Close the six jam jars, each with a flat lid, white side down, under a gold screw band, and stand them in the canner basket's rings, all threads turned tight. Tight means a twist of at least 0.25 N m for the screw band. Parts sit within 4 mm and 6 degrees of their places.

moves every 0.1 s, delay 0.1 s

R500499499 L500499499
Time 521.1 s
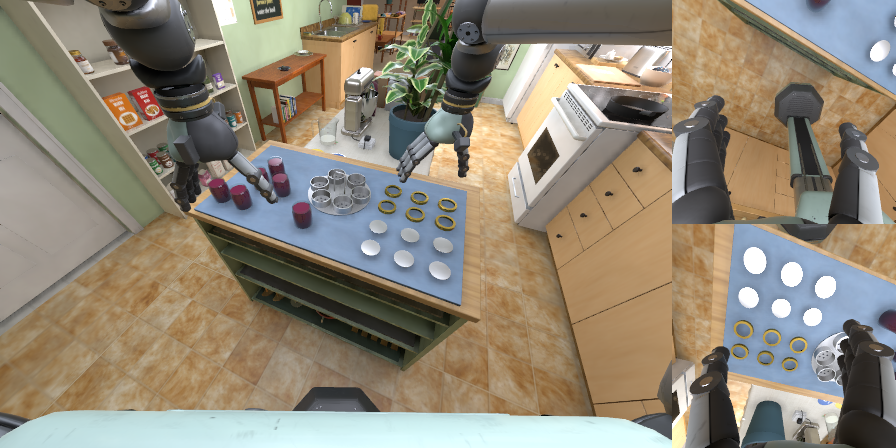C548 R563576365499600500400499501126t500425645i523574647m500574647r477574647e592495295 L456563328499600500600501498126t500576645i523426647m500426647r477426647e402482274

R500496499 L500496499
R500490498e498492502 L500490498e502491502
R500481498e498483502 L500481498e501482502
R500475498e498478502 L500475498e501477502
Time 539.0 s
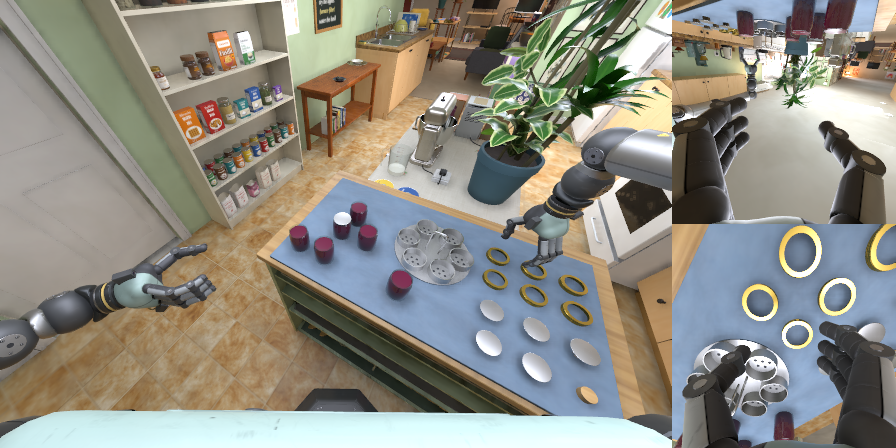C548 R641627343499600499528500404079t500451645i523548646m500548647r477548647e637532273 L431601316592500540460500592083t500551645i523450647m500450647r477450647e360559214

R552505484500498499500e507512491
R552507483500497499500
R553509483
R552511483501498500500
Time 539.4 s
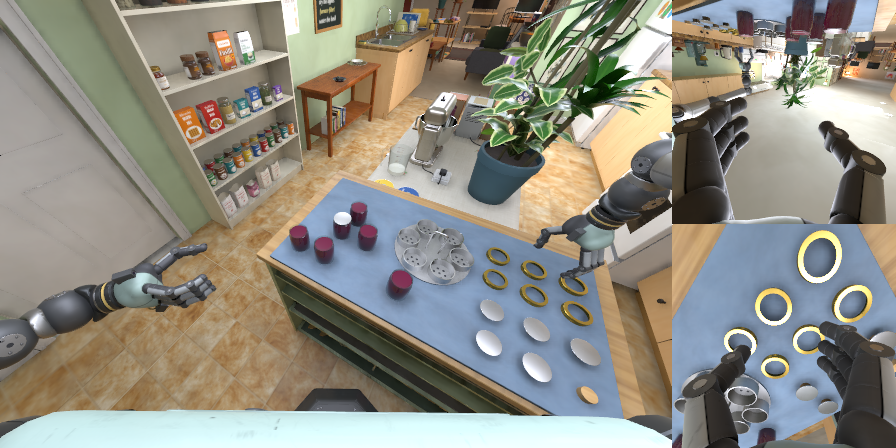C548 R664630336499600499532500405079t500451645i523548646m500548647r477548647e640537270 L431601316592500540460500592083t500551645i523450647m500450647r477450647e360559214

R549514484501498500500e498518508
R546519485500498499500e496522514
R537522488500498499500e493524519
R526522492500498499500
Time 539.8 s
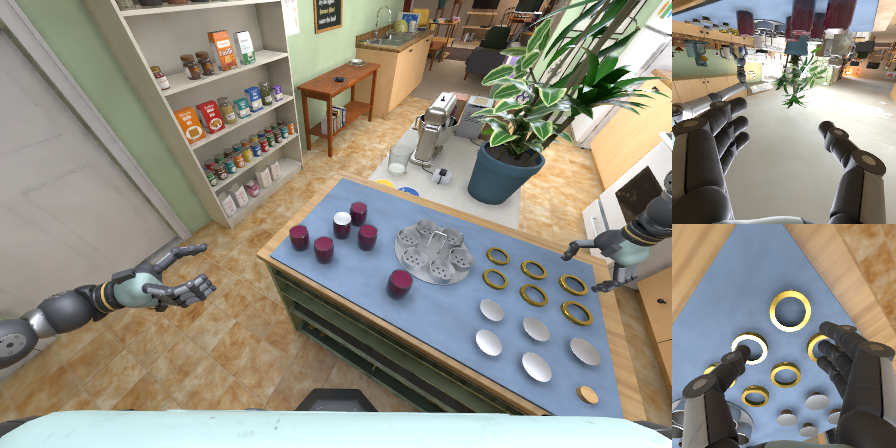C548 R684638330499600500535500406079t500451645i523548646m500548647r477548647e638545276 L431601316591500540460500591083t500551645i523450647m500450647r477450647e360559214

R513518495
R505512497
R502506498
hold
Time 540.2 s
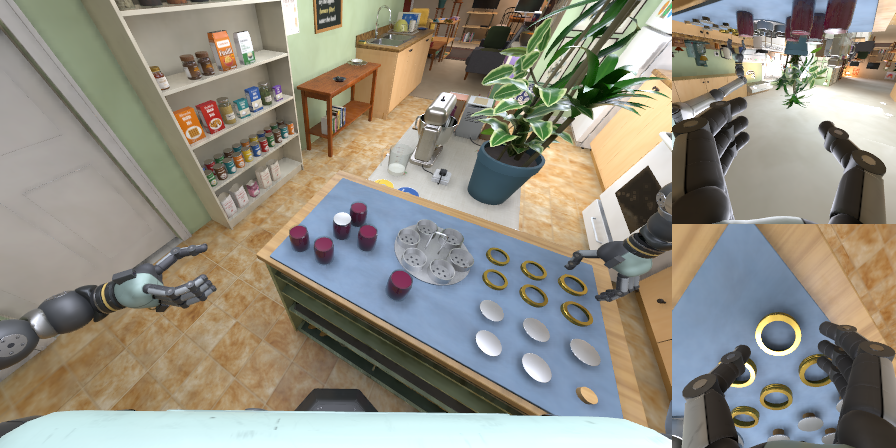C548 R688645329500600500536500407079t500451645i523548646m500548647r477548647e636551279 L431602316592500540460500592083t500551645i523450647m500450647r477450647e360559214

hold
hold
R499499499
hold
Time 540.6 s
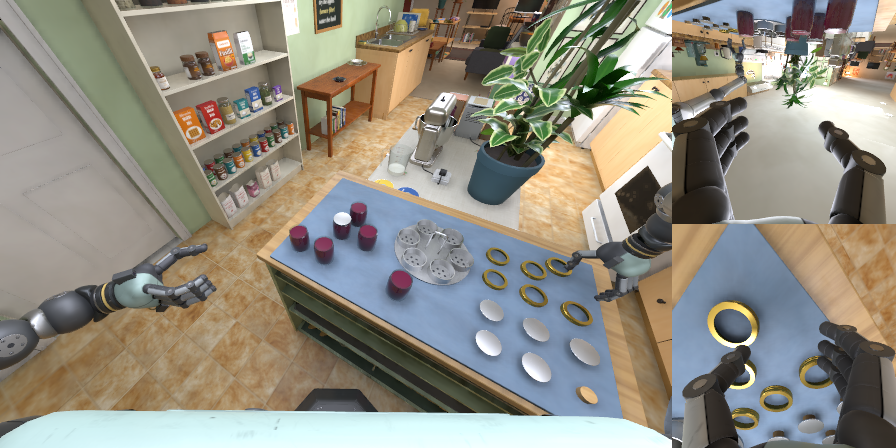C548 R688645329500600500535500406079t500451645i523548646m500548647r477548647e636551279 L431602316592500540460500592083t500551645i523450647m500450647r477450647e360559214

hold
R499495499500510500500
R499492499500518500500
R499493499501513500500
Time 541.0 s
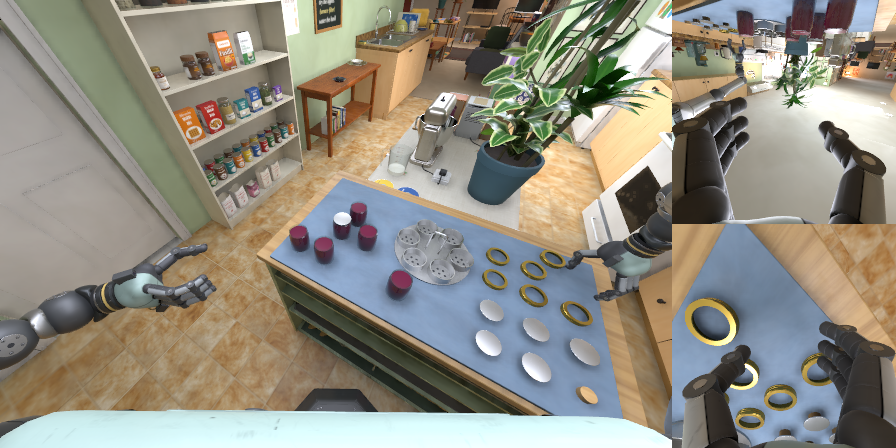C548 R688643329500600500522500403079t500451645i523548646m500548647r477548647e636550279 L431602316592500540460500592083t500551645i523450647m500450647r477450647e360559214

hold
R500499498500501500500
hold
hold
